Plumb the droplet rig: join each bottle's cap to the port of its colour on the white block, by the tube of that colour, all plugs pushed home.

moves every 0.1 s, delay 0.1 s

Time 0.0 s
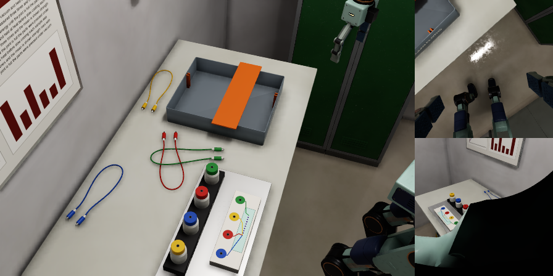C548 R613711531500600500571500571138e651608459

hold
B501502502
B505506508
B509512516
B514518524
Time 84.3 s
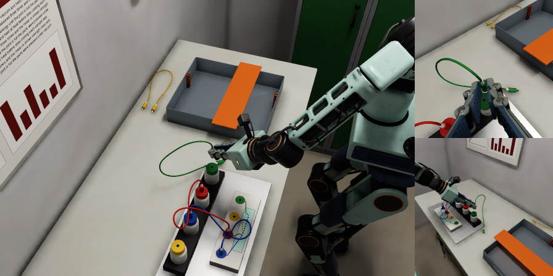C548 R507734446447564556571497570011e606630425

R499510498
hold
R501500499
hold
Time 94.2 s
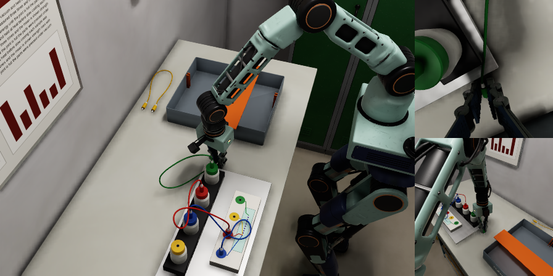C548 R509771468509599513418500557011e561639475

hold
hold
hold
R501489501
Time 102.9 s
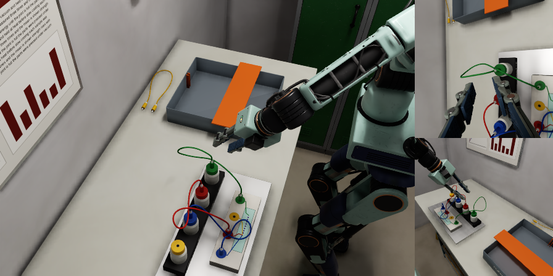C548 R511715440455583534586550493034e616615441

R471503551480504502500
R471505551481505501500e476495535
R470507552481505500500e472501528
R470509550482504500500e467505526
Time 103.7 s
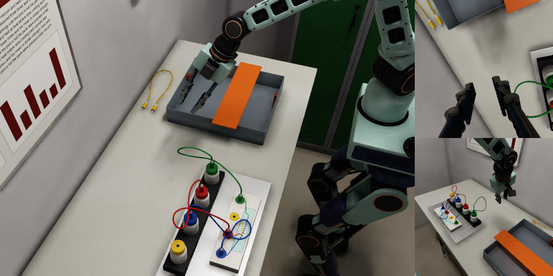C548 R486721485454588492581538454034e591614471

R469520549481504497500
R469523549482504496500
R469526548483504496500
R470530546485504496500
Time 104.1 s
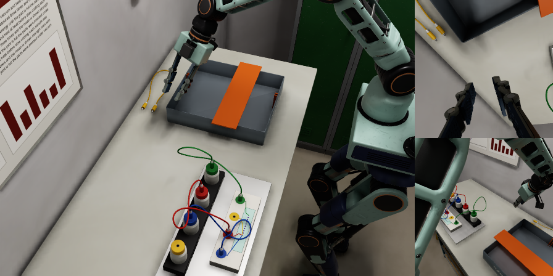C548 R473729507457585470579520442034e570628489

R471534544487503497500
R473540540489502498500
R475546535492502498500
R481547527
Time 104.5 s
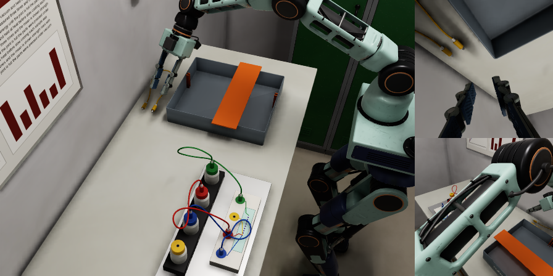C548 R460743526460580455577503437034e555655510

R488544516499501500500
R494534507
R497526502
R498516501
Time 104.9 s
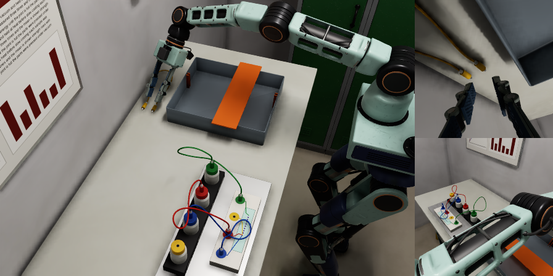C548 R454761535461579453577500436034e552680521

R499507500
R500502499500500500500
hold
hold
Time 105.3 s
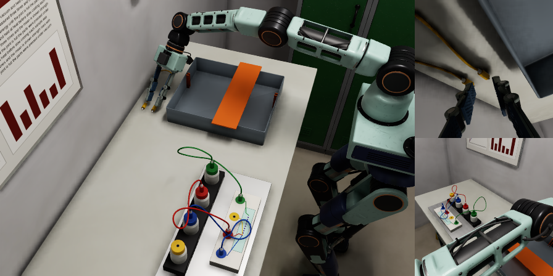C548 R454765536460579453577500436034e551684522

R500500500
R500500500501500499500
R500501500504502497500
R501502499506504495500
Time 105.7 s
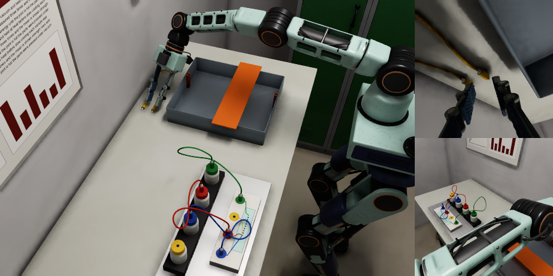C548 R454765536461580454576500435034e551684522

R501503499505504495500
R500505499504502497500
R500507500503502498500
R500506499502501498500
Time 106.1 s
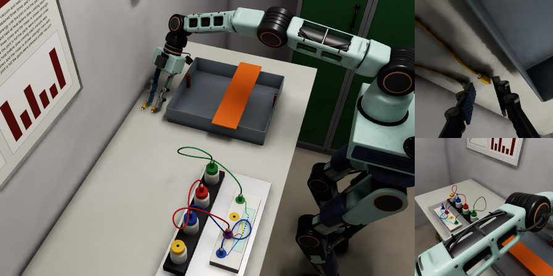C548 R454767535464585462573500432034e550680517

R500506500
R500506501500500500500
R500505501
R500505500
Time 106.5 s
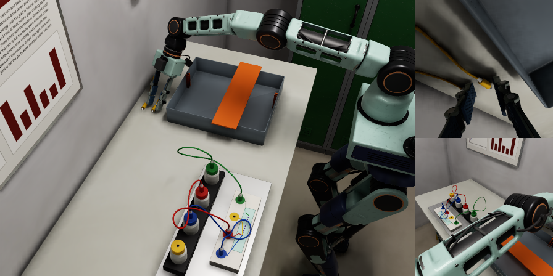C548 R454769535465586463573500431034e549682516

R500505500
R500505500
R500500500
hold
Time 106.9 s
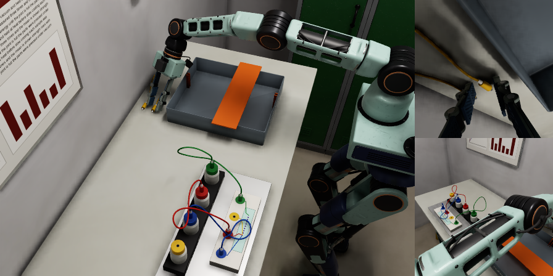C548 R454770535464586463573500431034e549683517

hold
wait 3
R500501499
R500502499500500500466
hold
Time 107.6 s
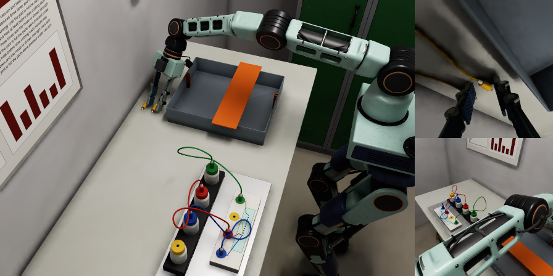C548 R454770535464586463573500431034e549682516

R500502500
hold
hold
hold
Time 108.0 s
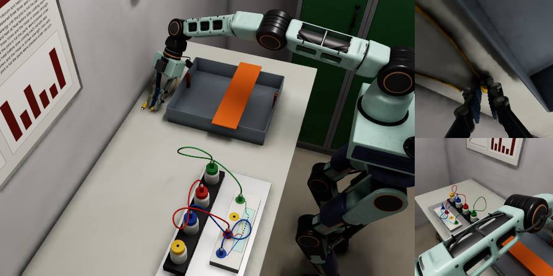C548 R454771535464586463573500431012e549682516

hold
hold
hold
hold
R499490498
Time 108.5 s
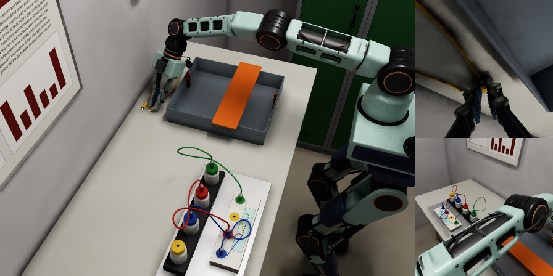C548 R454771535464586463573500431011e549682516

R498477493
R496465481502498502500
R495461470505496504500
R493462458509492507500
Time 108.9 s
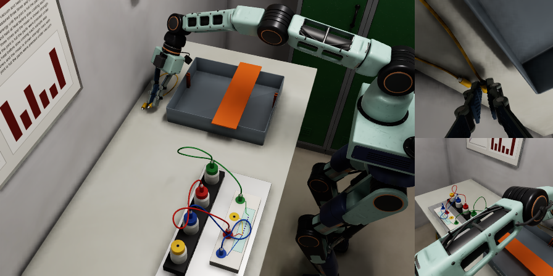C548 R453762531463585463573502432011e549674513

R492466452513489509500
R493471448516487511500
R494475448518486512500
R495478447518486511500e515468454
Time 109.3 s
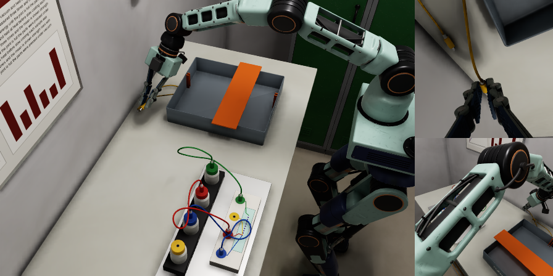C548 R450747511457586473581524446011e553652495

R495480445518486510500e516475455
R496482443518486509500e517480455
R497483442518487508500
R499484442518488508500
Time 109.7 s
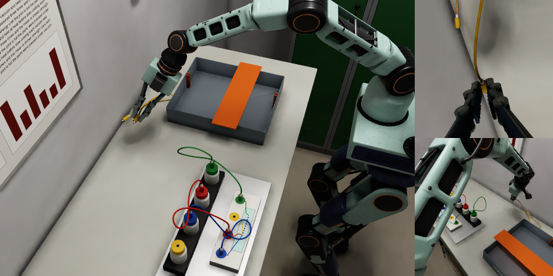C548 R447738487447584487584548474011e560640475

R500485441518488507500
R502486441519489506500
R503488441519489506500
R505490440519489505500
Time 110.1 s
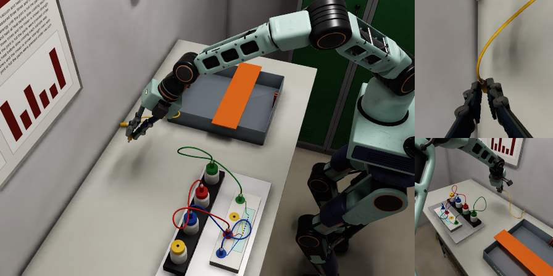C548 R447731462440580500580560505011e568638453

R507490441519489504500
R510492440520490504500
R513493441521490504500
R515494441522490503500
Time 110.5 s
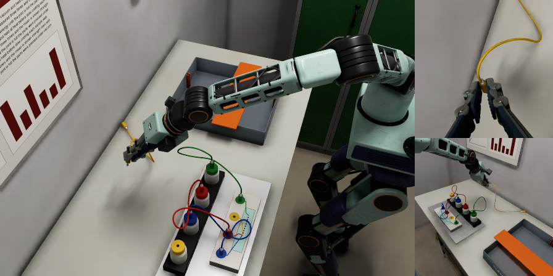C548 R450727435435575512573558535011e579646429

R517495443522490502500
R520498445523490501500
R523500447524491500500
R526503449524491500500
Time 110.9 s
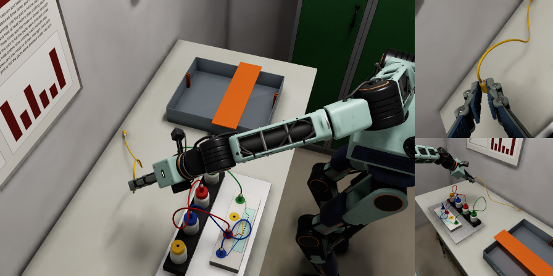C548 R457724410430567526564543564011e590660411

R529506452525491499500
R535511456524492498500
R538517461521494498500
R536522474513496499500
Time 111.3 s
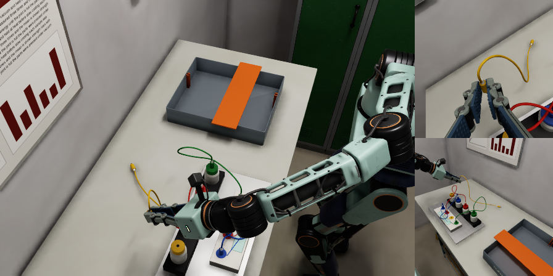C548 R470727388427556539555514582011e598675402

R530525487506498499500e522519488
R520522497502500499500e517513493
R512518502
R505510503
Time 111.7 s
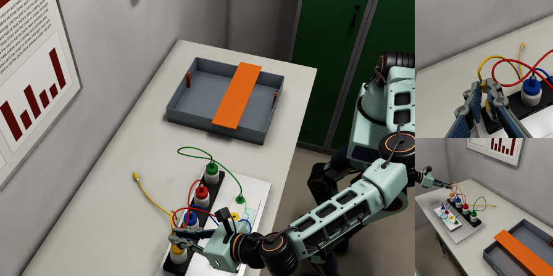C548 R483736380426551544552502585011e607684398

hold
hold
hold
R500504499
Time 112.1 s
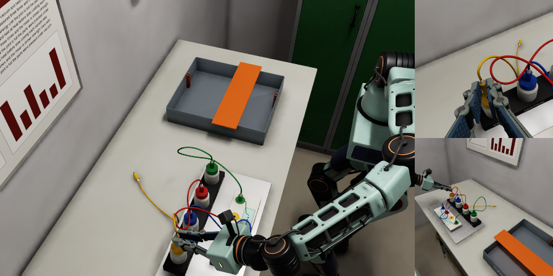C548 R484739381426552544552502585011e608684397

R500508499
R500509500
R500506500
R500505500
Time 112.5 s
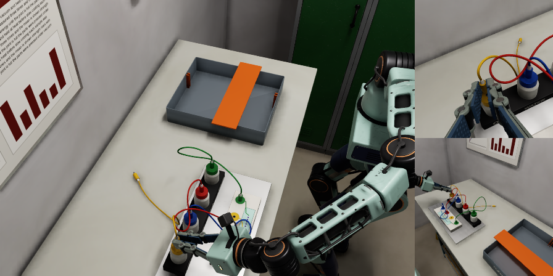C548 R484742381426552544552502585011e608686397

R500506500
R500506501500498500500
R501506501500496499500
R501509501499495498500
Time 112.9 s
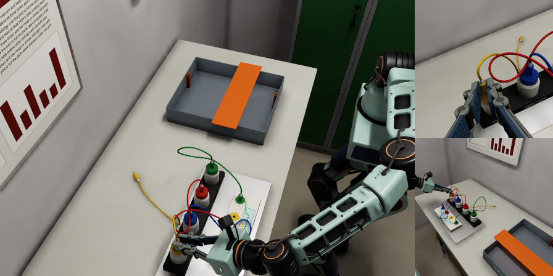C548 R484744381426552543551502586011e608687397

R500512502499494497500
R500514502499494497500
R500517502500494496500
R500519502500494496500
